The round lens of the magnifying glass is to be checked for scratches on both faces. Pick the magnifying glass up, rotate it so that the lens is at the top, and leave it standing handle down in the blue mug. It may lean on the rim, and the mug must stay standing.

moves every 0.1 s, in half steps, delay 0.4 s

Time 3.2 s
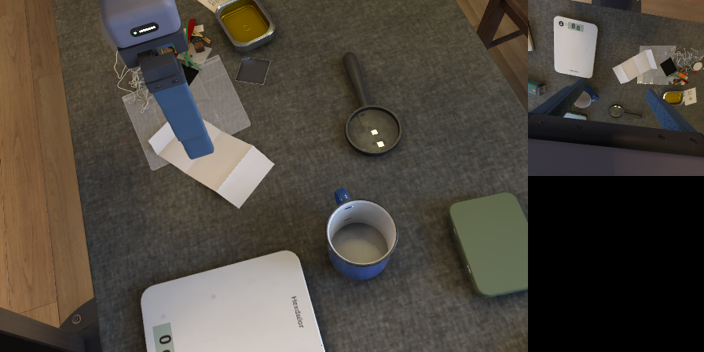C563 R464602326500600500472500596128e403496297

hold
R510506502501496498500
R523516508502490496496
R550534515502480495500
R576552525504468491500
R594566530506462487500
R599572533509458484496
R598576534511456485500
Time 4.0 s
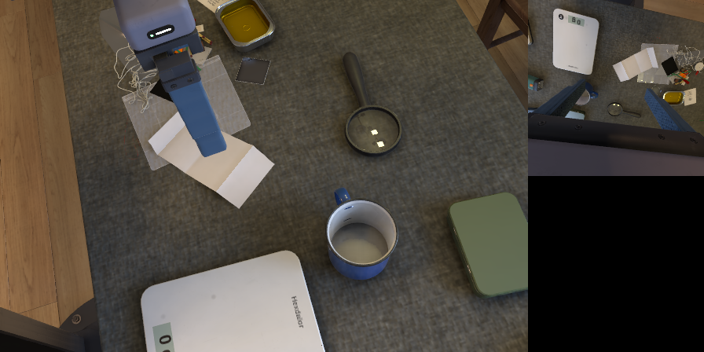C563 R470606328503600501465500594124e408499298

R596580535511456485500
R593586536511456485500
R587588536513456486496
R575592533514458489500
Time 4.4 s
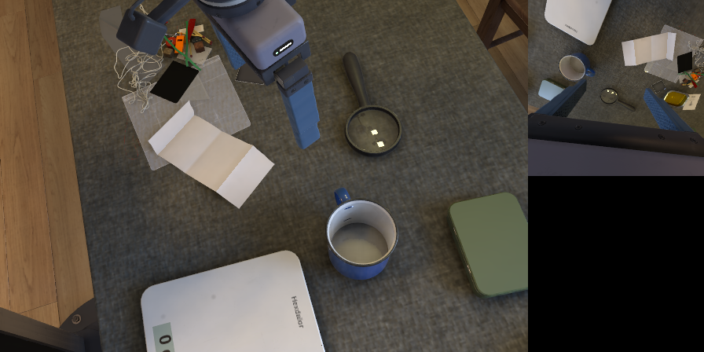C563 R490621335510599509438499578120e424510304

R563594530513460490500
R547588527512464492500
R532576523511472494496
R517554516510482493500
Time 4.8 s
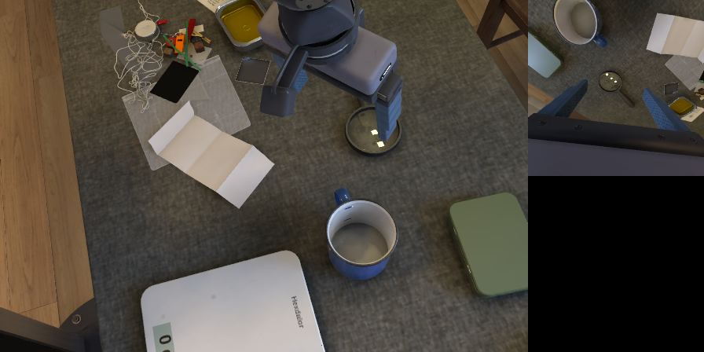C563 R508640343513597521416499554116e439529306

R507534510506490496500
R502516505503494497500
R501506503501498498500
R500502500
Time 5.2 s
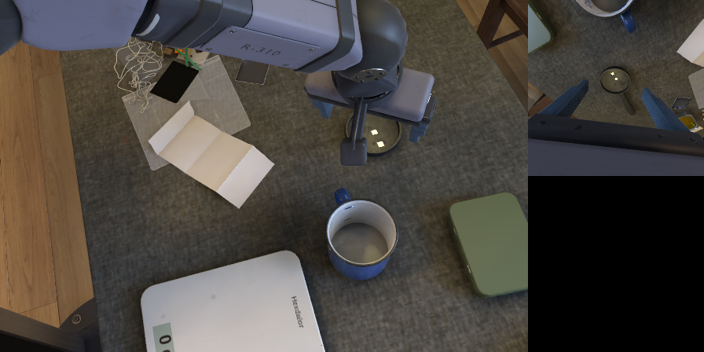C563 R516657348511594531406499535112e447548306

hold
hold
R501504503
R503512508
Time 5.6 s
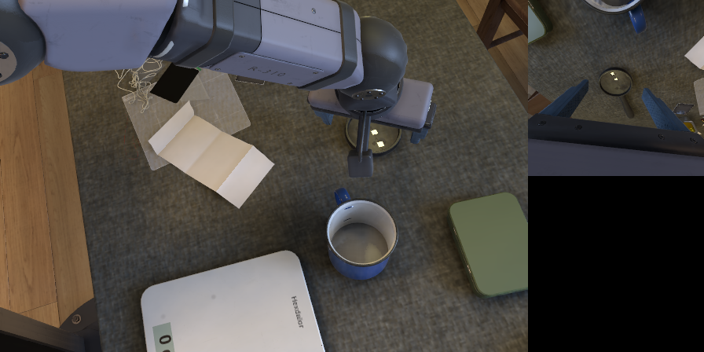C563 R516659348511594532405500532112e448550306

R505524513
R506532516500502500500
R504534515
R505528513
R503522508
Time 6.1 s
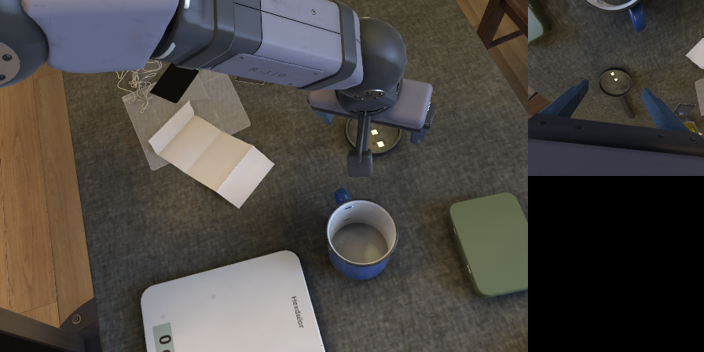C563 R516661349511594532405500532112e448553307

R502514505
R503506503
hold
hold
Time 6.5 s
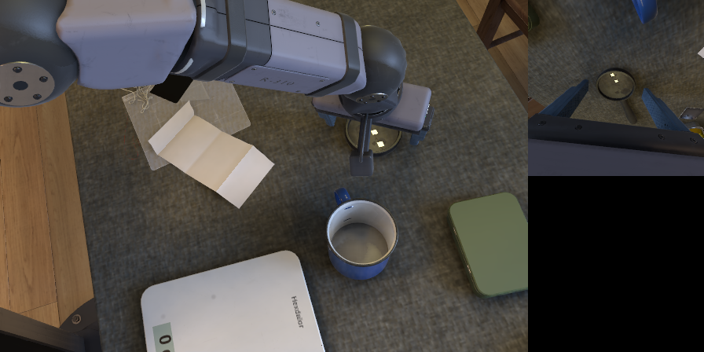C563 R517667352511594532406500533112e448561308

R500500500500500500460
R500500500500500500460
R500500500500500500460
R500500500500500500460
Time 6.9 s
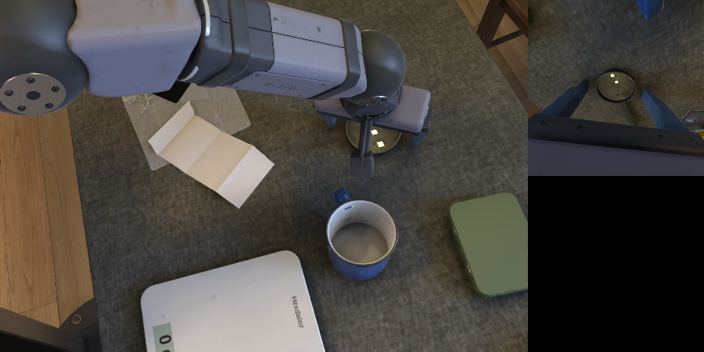C563 R518669353511594532406500533112e448562308

R500500500500500500490
R500500500500500500490
R500500500500500500490
hold
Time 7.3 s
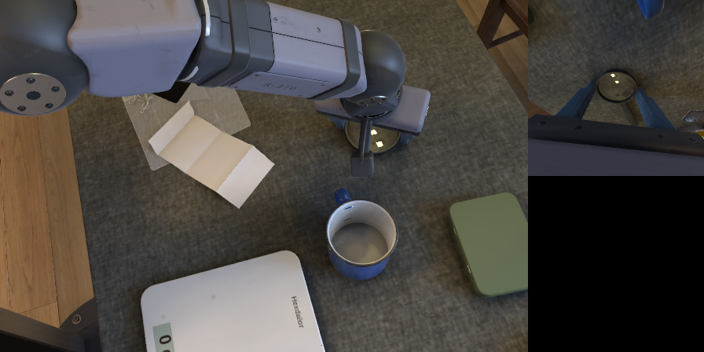C563 R518669353511594532406500533083e448562308

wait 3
R501488498
R500472496
R499446488496502498500
R496424479492504499500
R495406463485504500500
R492404444478504499500
R490408428472506499500
R489414416468508499500
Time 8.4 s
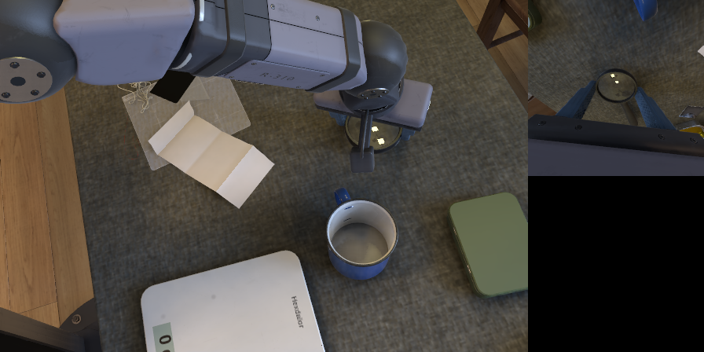C563 R517661351512594530406501534083e447551308

R486420407465510500500
R485426400461512500500
R485434391459512499500
R484440386457512499500
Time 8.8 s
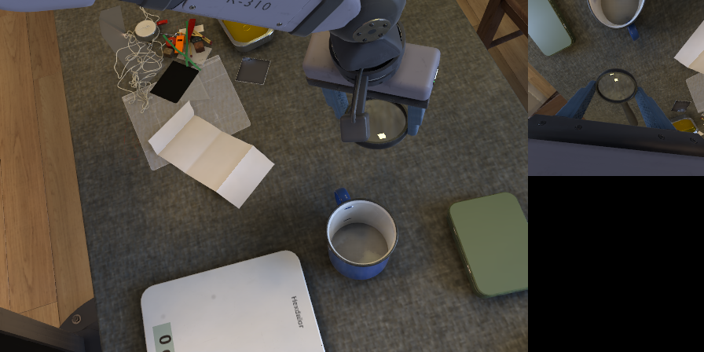C563 R516641338515598514408509537083e441533306

R482446381454512500500
R482454381452512499500
R483466390456512500500
R483476403461510500500
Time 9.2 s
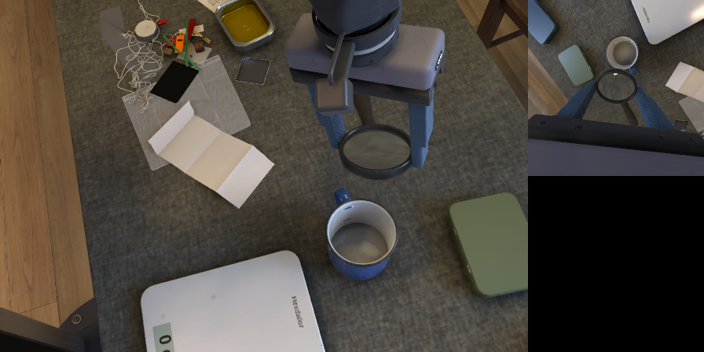C563 R512626316516598485411521541083e436523304

R488488427471508501500
R493494456482504501500
R498498480491502500500
hold
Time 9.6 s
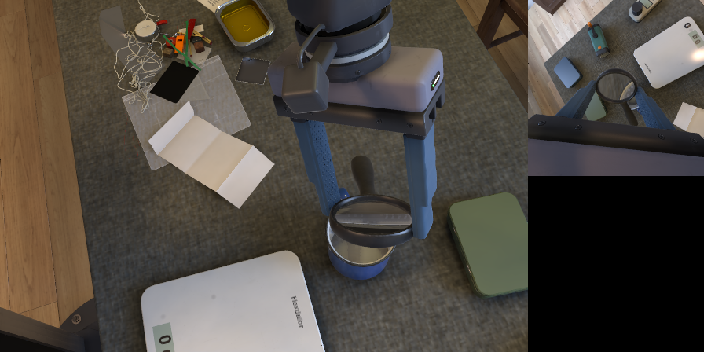C563 R509617292513588454415534540083e434521303

R500500500498500499500
hold
hold
R501512503
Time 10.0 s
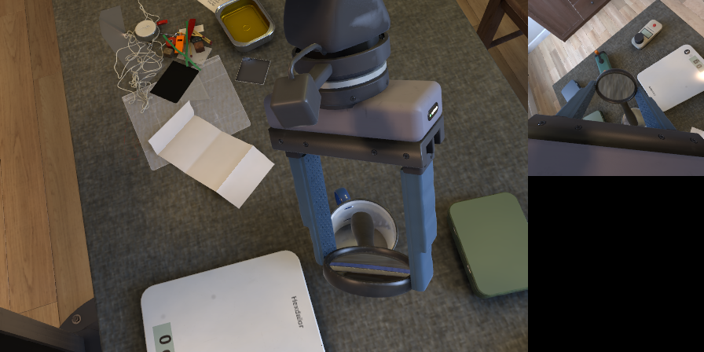C563 R507616284512582444416538538083e435522303

R500526504
R502542510
R503550514
R503556514
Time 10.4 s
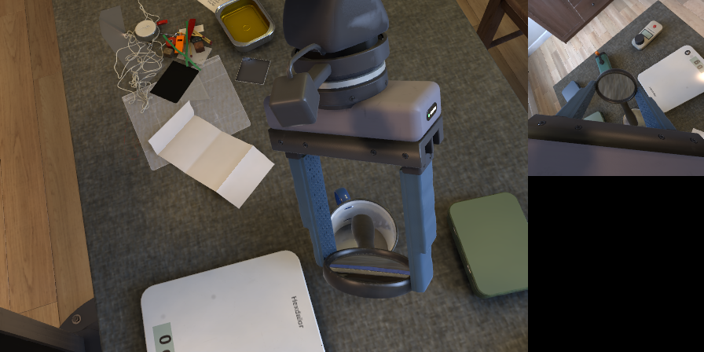C563 R507616284512582443416539538083e436522303

R503556514
R501552513
R501548513
R501540512
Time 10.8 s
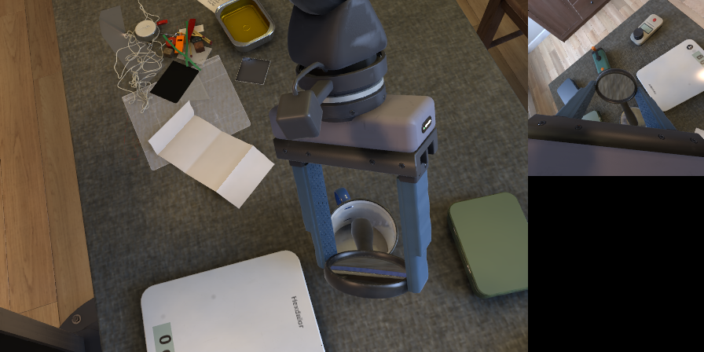C563 R508626286512581443416539538083e439528305

R500530509
R499520506
R500510504
R499504502
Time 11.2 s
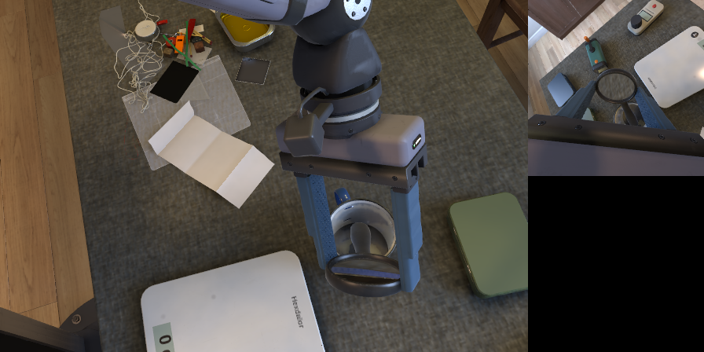C563 R508637289512581443416539538083e442535308

hold
hold
hold
R501500498500500500522
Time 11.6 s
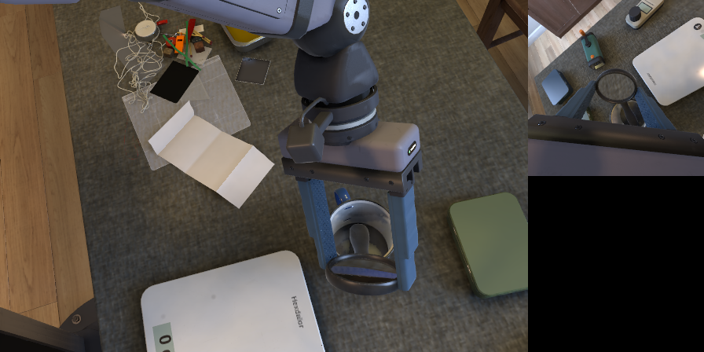C563 R508641290512581443416539538083e443537308

hold
R500500500
hold
R498496504500500500523
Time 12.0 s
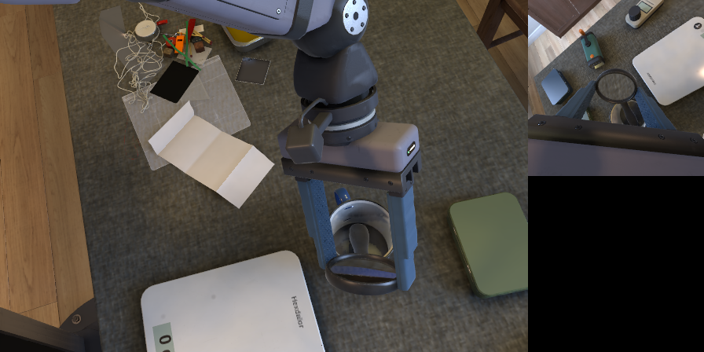C563 R508641290512582443416539538091e443537308

R499486508
R496470518
R495454526
R493440530
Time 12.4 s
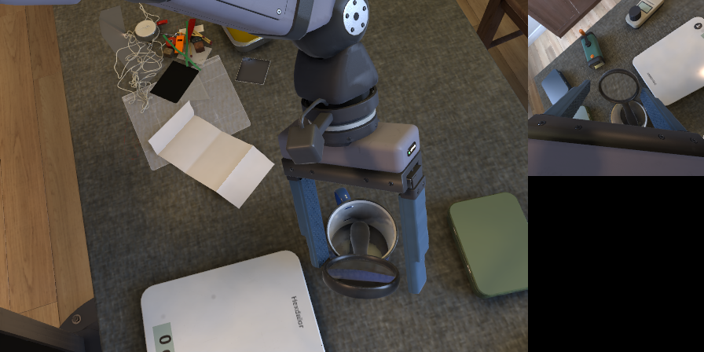C563 R508640290512582443416539538128e442537308

R495434531
R495432526
R496432524
R496444520
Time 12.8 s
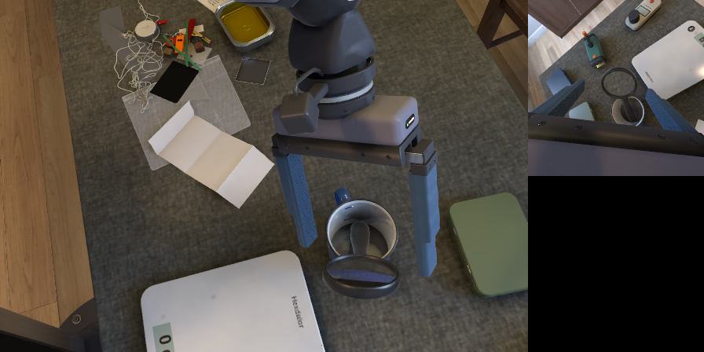C563 R507631295512582443416539538128e439532310

R497462512
R500478504
hold
hold
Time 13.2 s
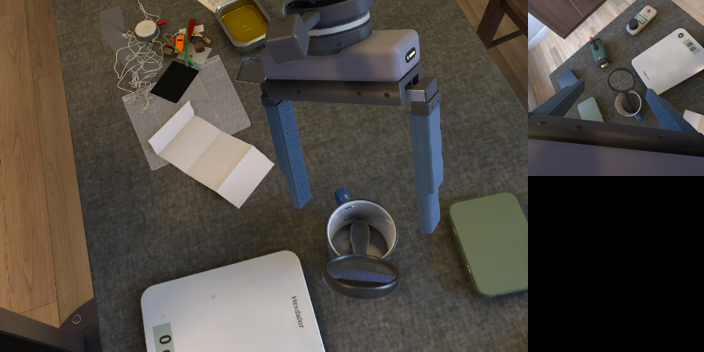C563 R506617300512582444416539538128e435526311

hold
hold
hold
hold
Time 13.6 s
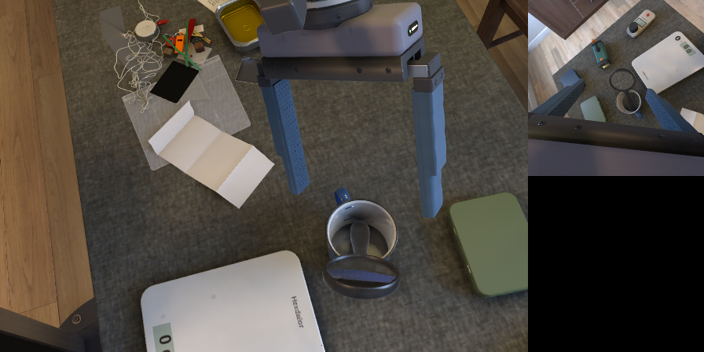C563 R506614301512582444416539538128e435525311

hold
hold
hold
hold
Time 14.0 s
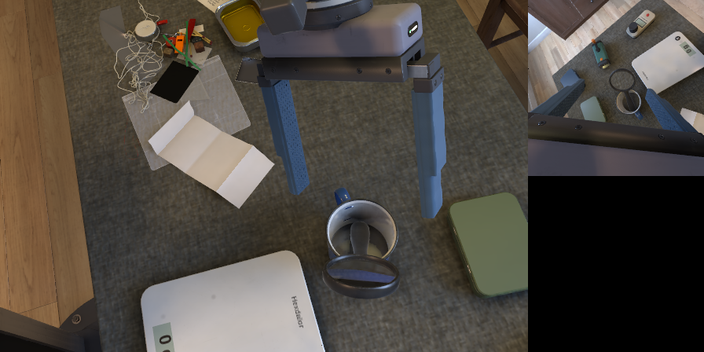C563 R506614301512582444416539538128e435525311

hold
hold
hold
hold
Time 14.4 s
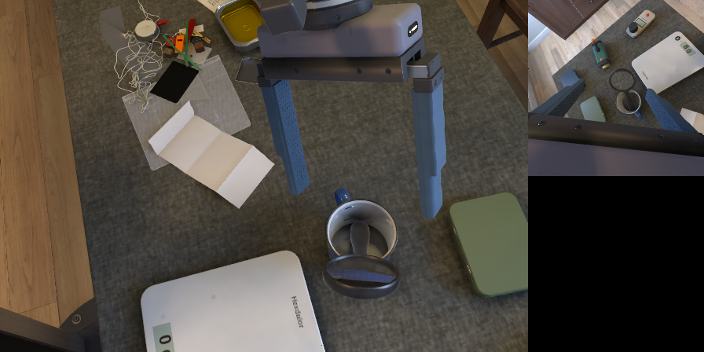C563 R506614301512582444416539538128e435525311

done
